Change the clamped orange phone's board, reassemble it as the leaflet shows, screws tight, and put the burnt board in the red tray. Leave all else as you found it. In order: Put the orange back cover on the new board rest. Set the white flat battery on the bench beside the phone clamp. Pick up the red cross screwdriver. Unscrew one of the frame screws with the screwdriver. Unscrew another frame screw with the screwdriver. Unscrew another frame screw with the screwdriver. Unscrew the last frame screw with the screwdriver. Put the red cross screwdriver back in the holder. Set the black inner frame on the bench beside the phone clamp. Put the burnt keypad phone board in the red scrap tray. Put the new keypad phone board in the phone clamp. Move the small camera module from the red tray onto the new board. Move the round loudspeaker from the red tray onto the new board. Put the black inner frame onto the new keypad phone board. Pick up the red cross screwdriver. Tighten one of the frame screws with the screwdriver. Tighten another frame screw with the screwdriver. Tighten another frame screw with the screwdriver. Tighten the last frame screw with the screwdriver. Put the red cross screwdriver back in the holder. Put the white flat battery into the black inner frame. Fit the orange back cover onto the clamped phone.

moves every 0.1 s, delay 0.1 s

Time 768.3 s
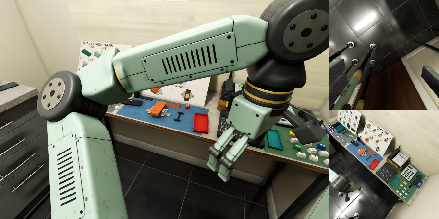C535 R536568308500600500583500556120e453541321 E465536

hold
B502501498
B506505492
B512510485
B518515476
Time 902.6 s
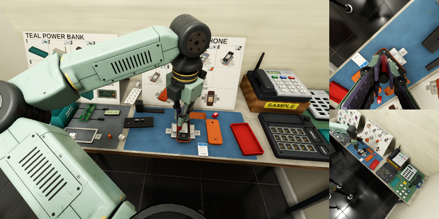C545 R510592339500600500440500580012e429550304 E504545

R500500501500558500500e501498500
R500499501500559500500e501500501
R501500500500560500500e500500500
R501500500500561500500e500503502
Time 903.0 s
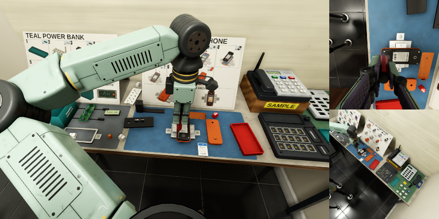C545 R510592339500600500520500598012e429550304 E504545

R500500500500560500500e501500501
R500500500500559500500e500497499
R500500500500559500500e501500501
R501500500500559500500e501504503
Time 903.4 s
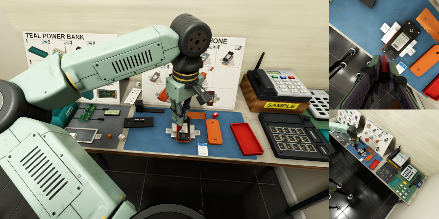C545 R510592339500600500588500548012e429550304 E504545

R501500500500560500500e500500500
R501500500500556500500e500503502
R500501500500536500500
R500502500500514500500
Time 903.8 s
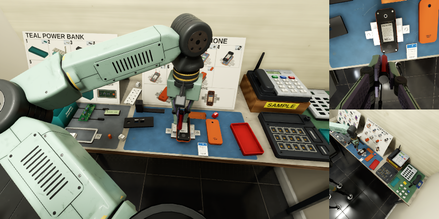C545 R510592339500600500594500467012e429551305 E504545

R500504500
R500505500
hold
R500504500
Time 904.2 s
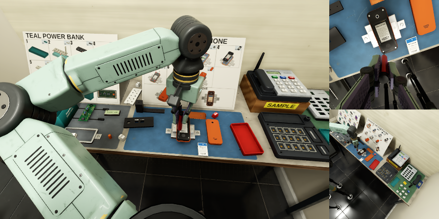C545 R510593339500600500589500455012e429553306 E504545

hold
hold
R500504500500476500500
R500504500500452500500
R499504500500441500500e501471484
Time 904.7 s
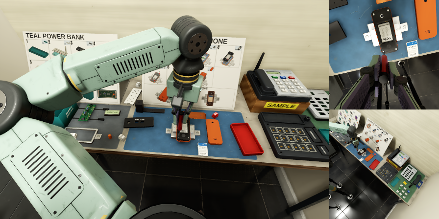C545 R510593339500600500597500476012e429552305 E504545

R499504500500440500500e502475486
R499504500499439500500e501487492
R499504500499440500500e500500500
R499504500499439500500e500499499
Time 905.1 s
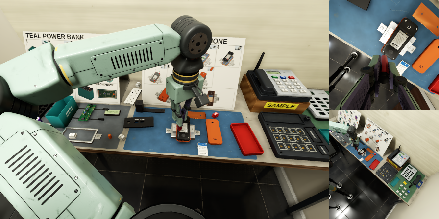C545 R510593339500600500582500558012e429542300 E504545

R499504499499440500500e500499499
R499504499499439500500e499504501
R499504499499441500500e499504502
R500504499499440500500e499502501
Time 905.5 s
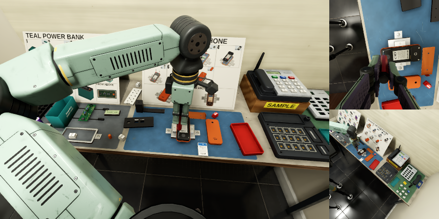C545 R510593339500600501500499600012e429543299 E504545

R500504499499440500500e499501500
R500504499499439500500e500499499
R500503499499439500500e499501500
R500503499500439500500e499505502
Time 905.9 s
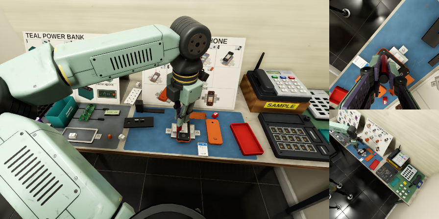C545 R510593339500600500432500573012e429542299 E504545

R500503499500440500500e499500499
R500503499499440499500e500500499
R501503499499440499500e499503501
R501503499499440500500e500502502
